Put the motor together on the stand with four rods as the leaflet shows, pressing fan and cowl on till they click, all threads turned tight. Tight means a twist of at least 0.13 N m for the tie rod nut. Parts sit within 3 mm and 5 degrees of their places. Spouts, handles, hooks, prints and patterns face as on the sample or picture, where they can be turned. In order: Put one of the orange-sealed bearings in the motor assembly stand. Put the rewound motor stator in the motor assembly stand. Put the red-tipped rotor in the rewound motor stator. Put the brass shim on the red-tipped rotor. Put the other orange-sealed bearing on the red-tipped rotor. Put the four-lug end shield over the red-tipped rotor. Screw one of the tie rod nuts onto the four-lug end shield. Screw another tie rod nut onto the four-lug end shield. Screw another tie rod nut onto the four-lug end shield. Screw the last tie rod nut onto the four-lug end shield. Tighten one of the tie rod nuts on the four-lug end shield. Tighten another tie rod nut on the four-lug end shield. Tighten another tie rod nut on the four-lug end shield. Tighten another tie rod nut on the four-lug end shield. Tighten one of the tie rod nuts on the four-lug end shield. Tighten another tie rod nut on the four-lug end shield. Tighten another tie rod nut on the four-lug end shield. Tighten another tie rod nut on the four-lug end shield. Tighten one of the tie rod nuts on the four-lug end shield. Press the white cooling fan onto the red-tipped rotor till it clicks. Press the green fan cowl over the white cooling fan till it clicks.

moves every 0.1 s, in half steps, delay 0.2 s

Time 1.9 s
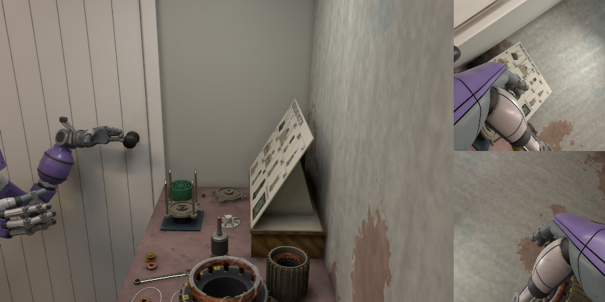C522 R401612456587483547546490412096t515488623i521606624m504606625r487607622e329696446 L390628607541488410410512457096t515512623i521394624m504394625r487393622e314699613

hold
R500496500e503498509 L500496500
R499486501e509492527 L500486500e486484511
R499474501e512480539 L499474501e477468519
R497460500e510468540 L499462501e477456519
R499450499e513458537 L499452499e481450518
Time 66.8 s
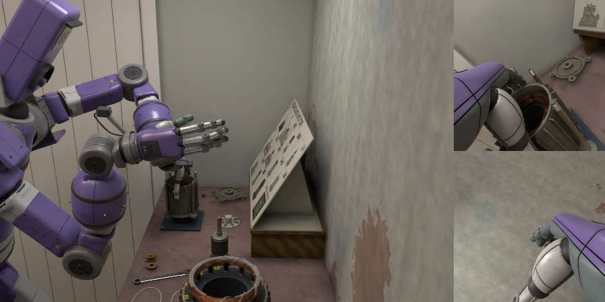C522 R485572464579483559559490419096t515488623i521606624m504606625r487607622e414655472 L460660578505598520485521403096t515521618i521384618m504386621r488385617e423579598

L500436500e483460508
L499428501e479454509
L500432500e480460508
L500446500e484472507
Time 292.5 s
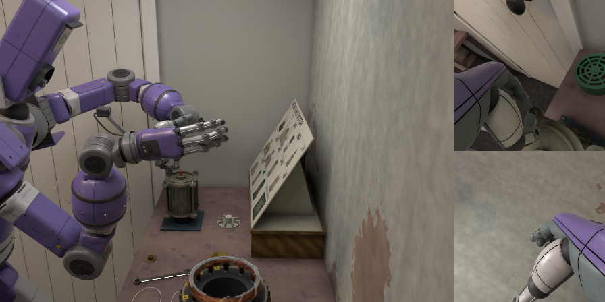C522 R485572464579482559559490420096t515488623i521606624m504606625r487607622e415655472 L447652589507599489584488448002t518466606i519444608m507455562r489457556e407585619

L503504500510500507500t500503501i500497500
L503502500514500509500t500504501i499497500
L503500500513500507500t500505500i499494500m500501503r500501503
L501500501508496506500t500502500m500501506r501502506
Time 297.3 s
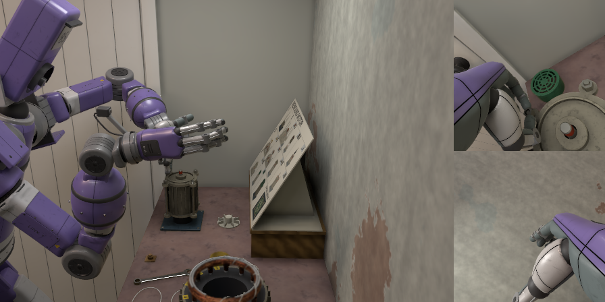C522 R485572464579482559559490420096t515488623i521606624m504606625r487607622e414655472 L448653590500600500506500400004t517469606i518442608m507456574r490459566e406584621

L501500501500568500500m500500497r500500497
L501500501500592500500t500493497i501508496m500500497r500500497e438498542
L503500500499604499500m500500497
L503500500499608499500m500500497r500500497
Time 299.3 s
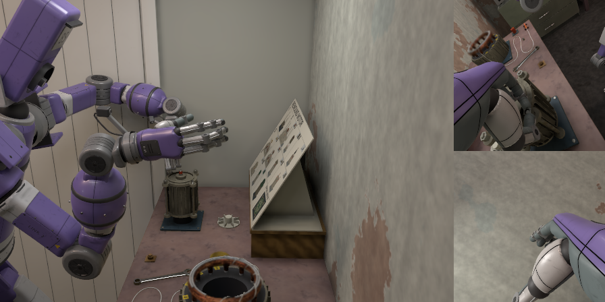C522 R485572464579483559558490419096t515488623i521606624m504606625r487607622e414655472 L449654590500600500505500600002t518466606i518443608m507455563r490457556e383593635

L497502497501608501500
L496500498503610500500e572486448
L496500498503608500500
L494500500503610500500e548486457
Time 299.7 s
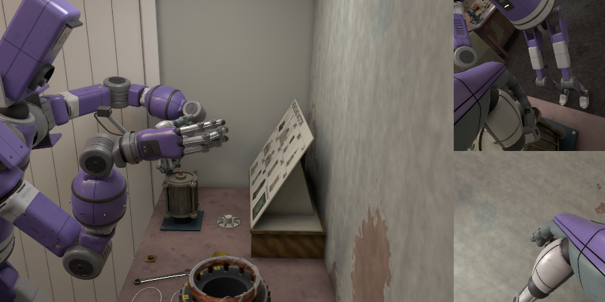C522 R485572464579483559558490419096t515488623i521606624m504606625r487607622e414655472 L449654589500600499575501567002t518466606i518443608m507455563r490457556e401593625

L496500501503610500500
L496500501503606500500e523486475
L499500501501588499500e515482483
L499500501501564499500e505470490
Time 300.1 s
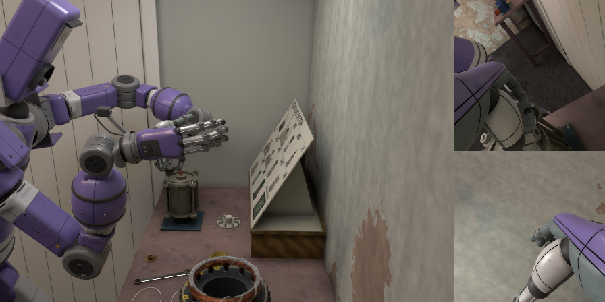C522 R485572464579482559558490419096t515488623i521606624m504606625r487607622e414655472 L448654589500600499600500492002t518466606i518443608m507455563r490457556e411590617

L499500501501536499500
hold
hold
hold
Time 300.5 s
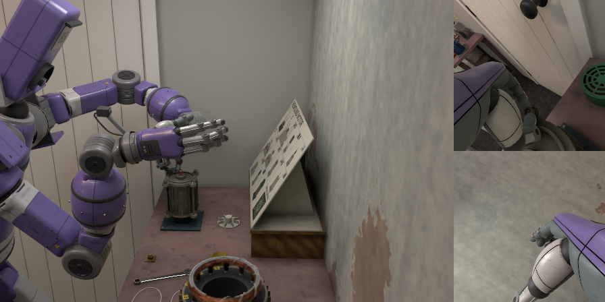C522 R485572464579482559559490420096t515488623i521606624m504606625r487607622e414655472 L448654589499600499589500454002t519466606i518443608m507455563r490457556e412586614

L500498500t499497498i501504498
Lt500500499i500501500
L500494500t500501500i500499500
L500494500500496500500t500502500i500498500
L500496500500478500500t500503500i500498499
L500498500500452500500t500503500i500497500
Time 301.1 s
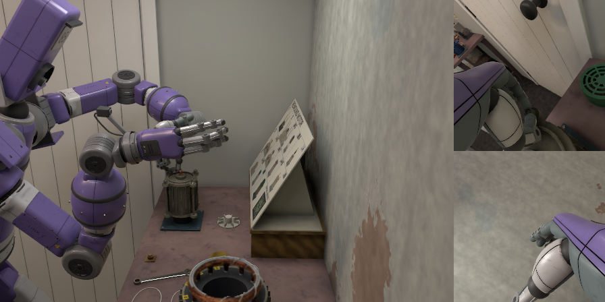C522 R485572464579483559559490420096t515488623i521606624m504606625r487607622e414655472 L448653589500600500589500454003t519467606i518442608m507455563r490457556e412586614

L503500500500424500500i499495500m500501503r500501503e494508508
L503502500500402500500t499501500m500501506r500502506
L501500499500392500500m500500507r500503507e474508528
L501500499500392500500m500500506r500501506
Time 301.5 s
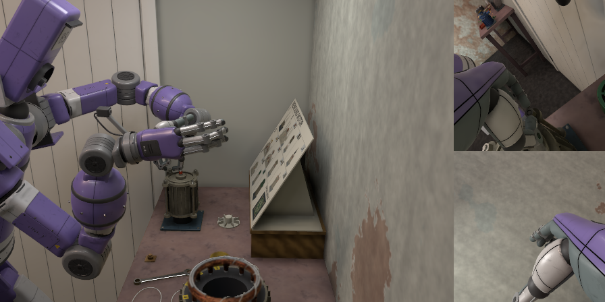C522 R485572464579483559559490420096t515488623i521606624m504606625r487607622e414655472 L448653589500600500600500496008t519470606i518438608m507456564r490458558e412587615

L503500500500392500500m500500505r500500504
L503500503500390500500m500501504e436506549
L503500503500390500500
L501500501500392500500r500500501e421498547
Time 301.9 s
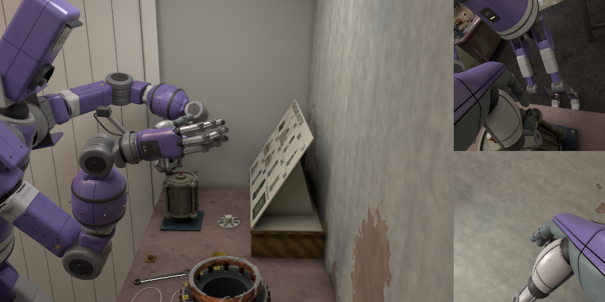C522 R485572464579483559559490420096t515488623i521606624m504606625r487607622e414655472 L449653589500600500572500569009t518470606i518436608m507456572r490460565e404589622

L501500501499392499500
L501498501500392497500
L500500503501394499500
L500500503500398500500
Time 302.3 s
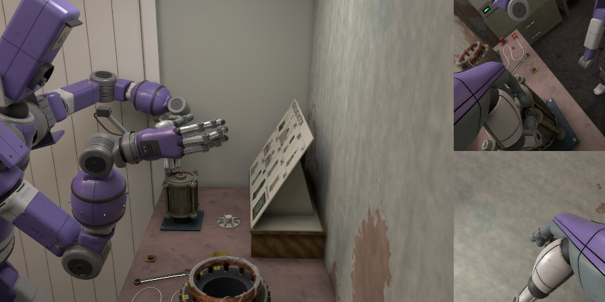C522 R485572464579482559559490420096t515488623i521606624m504606625r487607622e414655472 L449653590499600500499500600009t518470606i518436608m507457574r490460566e387589633

L499500501499404499500
L497500500500414497500
L497500500500418500500
L500498500500420500500
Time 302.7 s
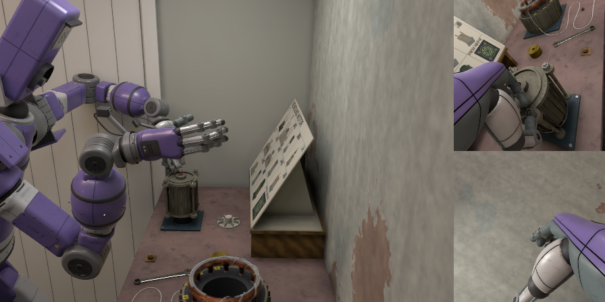C522 R485572464579482559559490420096t515488623i521606624m504606625r487607622e414655472 L449653590499600501432499573009t518470606i518436608m507457574r490460566e370592638

L501500501500418500500
L499500501500414500500
L499500501500408497500
L500498503500400497500
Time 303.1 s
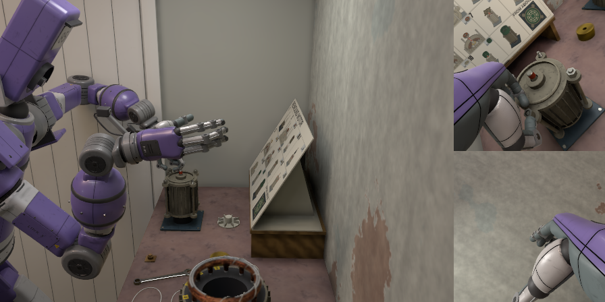C522 R485572464579482559559490420096t515488623i521606624m504606625r487607622e414655472 L449653590498600500403498522009t518470606i518436608m507457574r490460566e365594639

L500500503501394499500
L500500500501392501500
L499500499501388501500e616474456
Re501500499 L499500499501388501500
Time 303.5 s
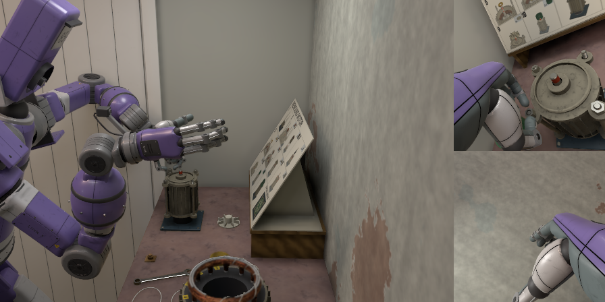C522 R485572464579482559558490419096t515488623i521606624m504606625r487607622e414655472 L448653591500600500413500451009t518470606i518436608m507457574r490460566e376592637

L497500500503388500500
L497498497501396501500e579490447
L496504498501418504500e558486456
L499500499501444501500e535476470
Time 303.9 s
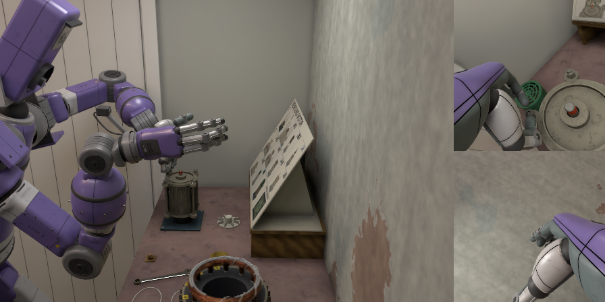C522 R485572464579482559558490419096t515488623i521606624m504606625r487607622e414655472 L448653590501600499476500403009t518470606i518436608m507457574r490460566e398588627

L500500500501472501500
L500498500
hold
hold
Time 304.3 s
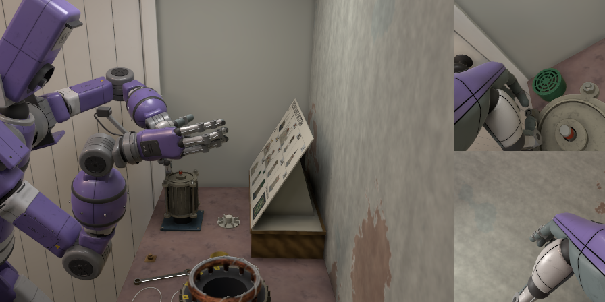C522 R485572464579483559559490419096t515488623i521606624m504606625r487607622e414655472 L448653590500600500510500401009t518470606i518436608m507457574r490460566e406585620

L500502500t500496500i501505500
Lt500495500
L500504500i501505500
L500504500i500505500
L500504500t500503500i500505500
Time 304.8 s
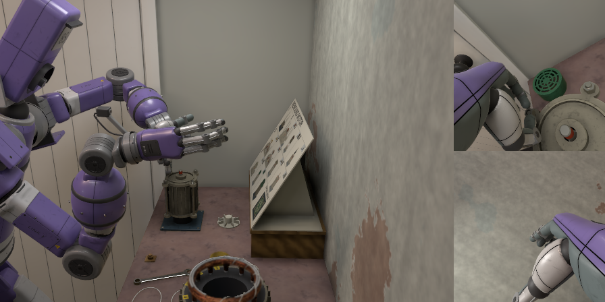C522 R485572464579482559559490420096t515488623i521606624m504606625r487607622e414655471 L448653590500600500510500400003t518467606i518440608m507457574r490460566e406585620

L500504500500504500500t500502500i500501499
L500504500500522500500t501498498i501503497m500500499r500500499
L500502500500548500500t500494497i501505496m500500497r500500497
L501500501500576500500t500493497i501507496e454494536
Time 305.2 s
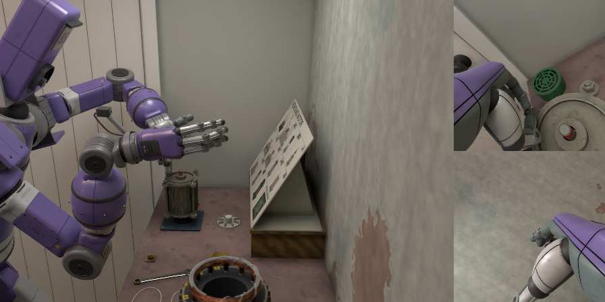C522 R485572464579483559559490420096t515488623i521606624m504606625r487607622e414655471 L448654590500600500507500400003t518468606i518442608m507457574r490460566e406585620

L503498503500596500500t500494498i501508497m500500497r500500497
L503498500499604499500m500500497r500500497e414502554
L503500500500608500500t501494497m500500497
L503500500500608500500t501493497m500500497r500500497
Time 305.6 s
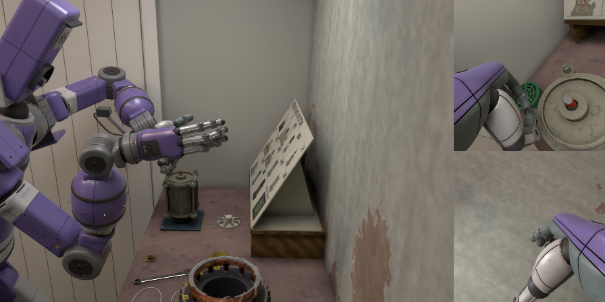C522 R485572464579482559559490420096t515488623i521606624m504606625r487607622e414655471 L448654591500600500450500414001t518466606i518443608m507457570r490460562e397585627

L503500500499606501500
L501500499500602500500m500500497r500499497
L503500497500594500500
L502500496499590501500
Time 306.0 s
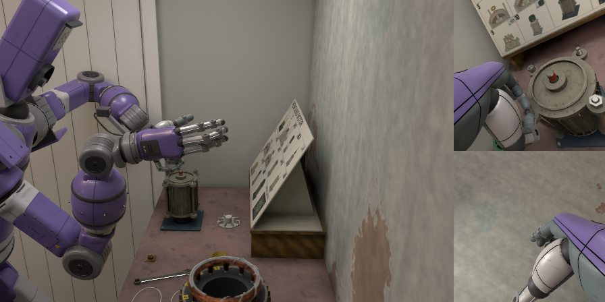C522 R485572464579482559559490420096t515488623i521606624m504606625r487607622e414655471 L449654591499600500403499475001t518466606i518443608m507457567r490459559e375590637

L500500497499584501500m500499498r500499498
L501500499500580500500
L500500497500578500500
L500502497500582500500
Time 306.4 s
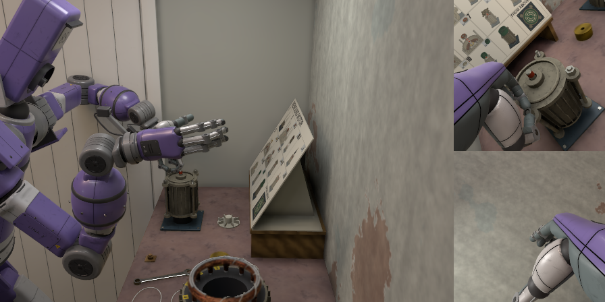C522 R485572464579483559559490420096t515488623i521606624m504606625r487607622e414655471 L449654591499600500408499538001t518466606i518443608m507456564r490458557e365593639

L500502497500586500500e545482493
L499502496500592500500
L499502496500600500500
L499502496500606500500
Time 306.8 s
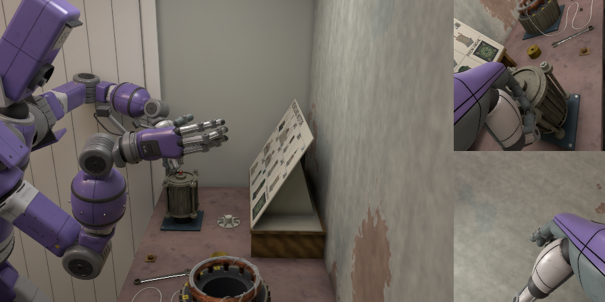C522 R485572464579482559558490419096t515488623i521606624m504606625r487607622e414655472 L449654590500600500447499585001t518466606i518443608m507456563r490458556e370592638

L499500496500610500500e594490463
L497500497500608500500
L497500497501608501500e586494451
L497500497501608501500
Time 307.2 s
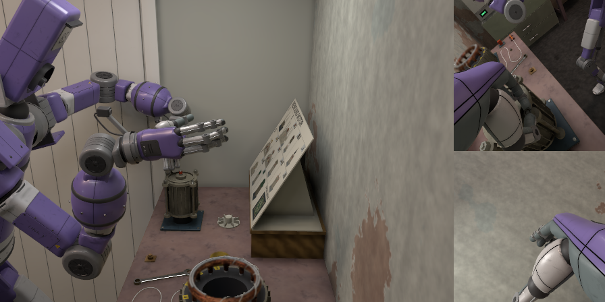C522 R485572464579483559559490419096t515488623i521606624m504606625r487607622e414655472 L449654589500600500522500598002t518466606i518443608m507456563r490458556e388590633

L496500498500608500500e568492449
L496500498501610499500
L496500501503610500500e545486457
L496500501503610500500
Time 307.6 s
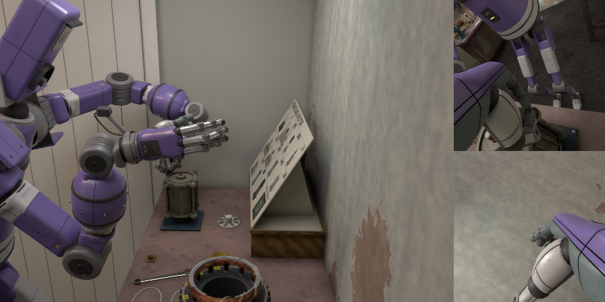C522 R485572464579482559558490419096t515488623i521606624m504606625r487607622e414655472 L449654589500600499585501552002t518466607i518444608m507456563r490458556e404589622

L497500503503604500500
L499500501501582499500e515488483
L499500501501562499500
L500500500501532499500
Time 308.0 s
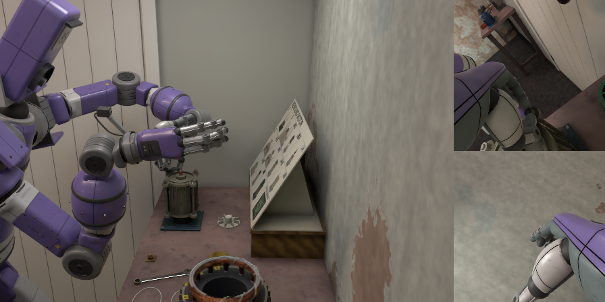C522 R485572464579482559559490419096t515488623i521606624m504606625r487607622e414655472 L448654589499600499598501478002t518466607i518444608m507456563r490458556e412587615

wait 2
L500498500t499495497i501505497m500499499r500499500
Lt500499499i500502499m500499500r500499500
L500494500t500501500i500499500m500501500r500501500
L500492500500496500500t500502500i500499500m500501501r500501500
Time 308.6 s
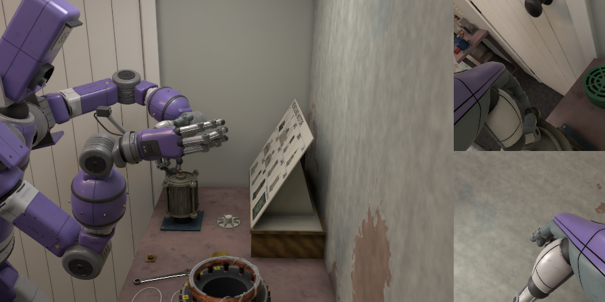C522 R485572464579482559559490420096t515488623i521606624m504606625r487607622e414655472 L448654589500600500591500459002t518466607i518443608m507456563r490457556e413585614

L500496500500478500500t500503500i500498499
L500500500500452500500t500503500i500498500
L503502500500424500500t500503500i499494500m500500502r500500502e493508510
L504500499500402500500t499501500m500501506r500501505
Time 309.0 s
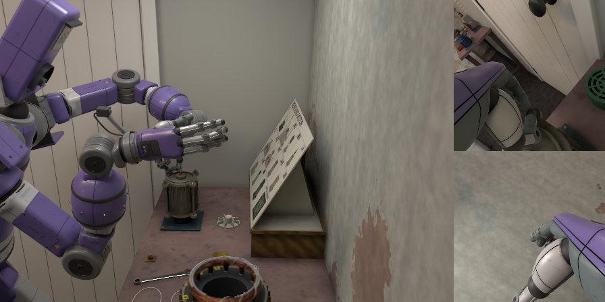C522 R485572464579482559559490419096t515488623i521606624m504606625r487607622e414655471 L448653589500600500594500465004t518468606i518442608m507456564r490458556e412585614

L504498499500392500500m500500506r500502507e472510529
L503500500500392500500m499500506r500502506
L501500501500388500500m499500505r500501505e445504547
L501500501500392500500r500500503
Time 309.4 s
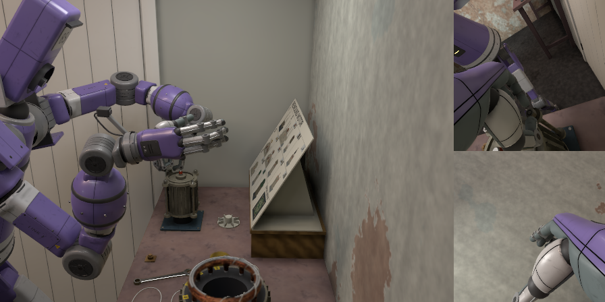C522 R485572464579483559559490420096t515488623i521606624m504606625r487607622e414655471 L449653589500600500595500530009t518471607i518436608m507457569r490459561e409588618

L501500501501388499500
L501500501500392497500e411502551
L501500504499392499500
L500500503499390499500
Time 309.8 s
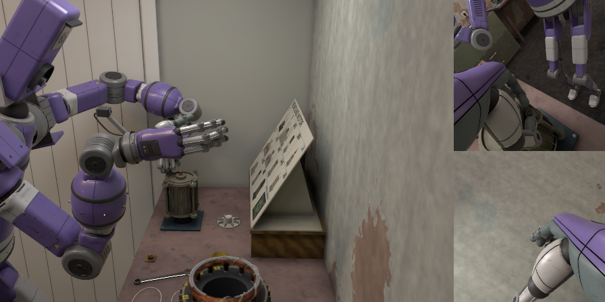C522 R485572464579482559559490420096t515488623i521606624m504606625r487607622e414655471 L449653589499600501542499591009t518471607i517436608m506457573r490460565e395589629

L500500503500394497500
L499500501501400499500e423508523
L499500501500406500500
L500498500499416499500
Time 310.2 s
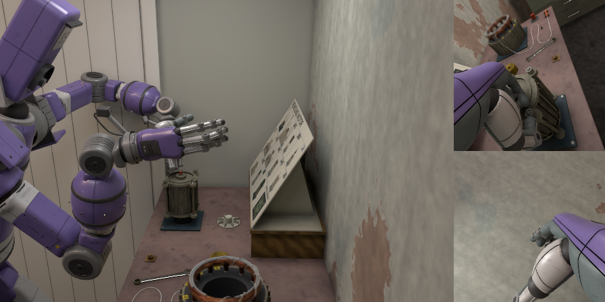C522 R485572464579482559559490420096t515488623i521606624m504606625r487607622e414655471 L449653590499600501464499593009t517471607i517436608m506457573r490460566e376591637

L500498500499416499500
L497500500499416499500
L499500501500416500500
Re500500500 L500500503501414499500e520504498
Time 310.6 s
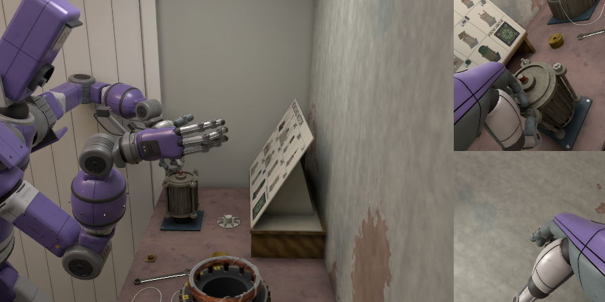C522 R485572464579482559559490420096t515488623i521606624m504606625r487607622e414655471 L449653590499600500415499552009t517471607i517436608m506457573r490460566e366593639

L501498501501404499500
L499500501500394500500
L500498500500392500500
L499500499501390499500
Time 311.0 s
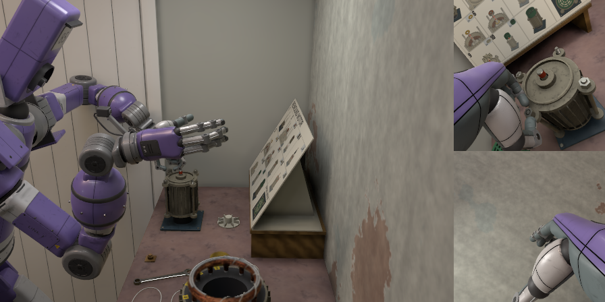C522 R485572464579482559559490419096t515488623i521606624m504606625r487607622e414655472 L448653591499600500401499489009t517471607i517436608m506457573r490460566e369593639

L499500499503390500500e613482451
L497502500501388501500e608482442
L497502500501388501500e593484442
L496502498501398504500e575478445
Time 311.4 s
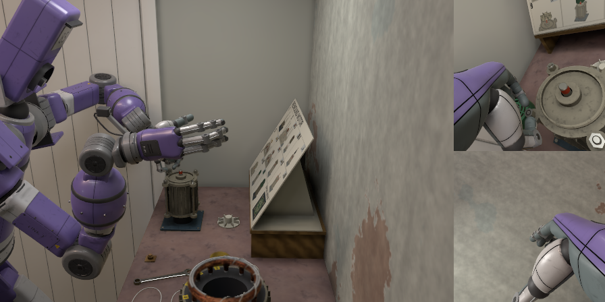C522 R485572464579483559558490419096t515488623i521606624m504606625r487607622e414655472 L448653590500600499439500421009t517471607i517436608m506457573r490460566e390590632

L499498499501418504500e554468455
L500498500501444501500e532474470
L499500499500472500500
L499498499500492500500
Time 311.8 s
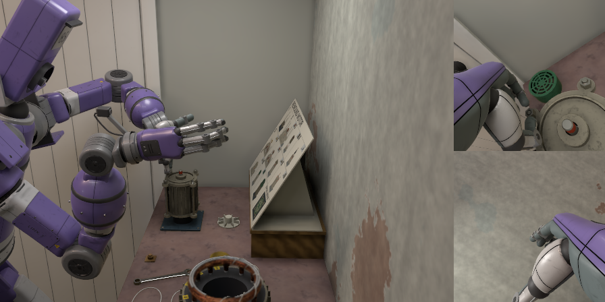C522 R485572464579482559558490419096t515488623i521606624m504606625r487607622e414655472 L448653590500600500507500400009t517471607i517436608m506457573r490460566e405585621

hold
hold
L500502500t500495500i501505500
L500504500
L500504500i501505500
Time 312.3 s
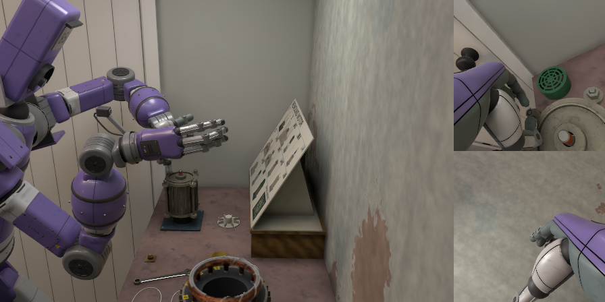C522 R485572464579482559559490420096t515488623i521606624m504606625r487607622e414655471 L448653590500600500519500402009t517471607i517436608m506457573r490460566e407584619

L501504501t500498500i500506500
L501504501t500503500i500505500
L500504500500504500500i500501499
L500504500500522500500t501499498i501502497
